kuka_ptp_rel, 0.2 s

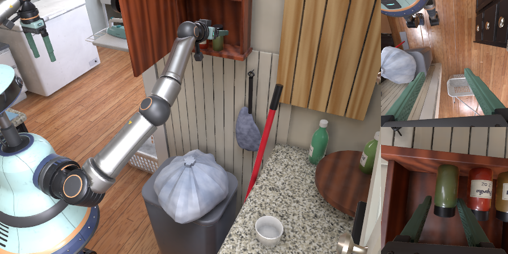R joints 127 27 -107 38 -83 47 -168, 738 -324 1409, 94 0 -34, 0 100 0, 52. L joints 163 20 -141 60 -28 115 -158, 382 232 1376, 0 0 -100, 0 100 0, 80. Torso joints 375. Camera -316 -841 1876, 67 43 -61, 49 -87 -7

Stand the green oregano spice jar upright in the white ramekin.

R: PTP_REL {A1 -0.75, A2 -1.20, A3 0.60, A4 -2.50, A5 0.71, A6 0.07, A7 -1.60}
